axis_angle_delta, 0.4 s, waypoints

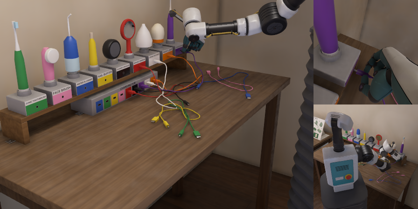R 364 -673 94, 24 -27 -93, -76 -66 -1, 0, tips 18 35 107, 19 55 109, 7 45 62, -10 43 56, -22 42 50. Base. Camera 912 932 533, -23 -90 -38, -97 25 -1

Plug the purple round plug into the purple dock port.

position: 0.3 -0.4 0.0; rotation: -0.98 -0.18 -0.08 0.2; thumb: 0.1 1.3 -0.7; index: 0.2 -1.3 -0.8; middle: 0.0 0.0 0.0; ring: 0.0 0.0 0.1; little: 0.1 0.0 0.0
base: 0.0 0.0 0.0
